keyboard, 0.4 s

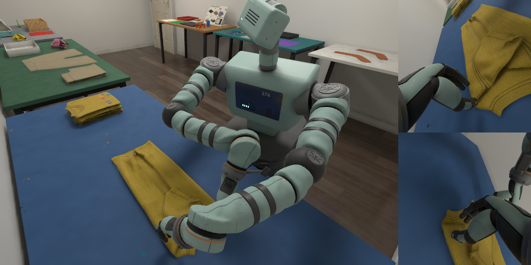R 67 540 383, -12 98 14, -48 7 -87, 28, tips 13 19 105, 18 60 105, 3 60 105. L -61 539 292, -2 100 2, 83 3 -56, 28, tips 13 -19 104, 18 -60 105, 3 -60 105. Base. Camera 582, 0 57 82, 100 0 0

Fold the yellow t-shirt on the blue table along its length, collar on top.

R> f10 s1 l1 x1 L> a1 f11 k1 e5 l1 x1
